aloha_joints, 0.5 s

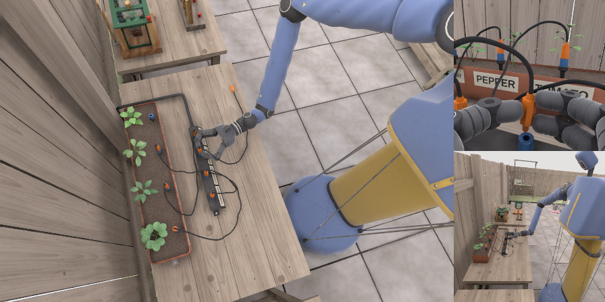R joints 25 61 -91 93 61 -6 151, 708 -441 96, 98 18 -6, 18 -98 -1, 10, tips 0 -18 158, 15 15 159, -15 14 160. Torso joints 935. Base. Camera 813 -18 1170, -19 -33 -93, -92 39 5
[0.443, 1.061, -1.586, 1.628, 1.061, -0.104, 2.642, 0.06, 0.000, -0.018, 0.158, 0.015, 0.015, 0.159, -0.015, 0.014, 0.160, 0.935, 0.000, 0.000, 0.000]

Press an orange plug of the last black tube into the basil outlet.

[0.444, 1.055, -1.592, 1.616, 1.062, -0.097, 2.581, 0.00, 0.000, -0.002, 0.150, 0.015, 0.002, 0.152, -0.015, 0.001, 0.153, 0.935, 0.000, 0.000, 0.000]
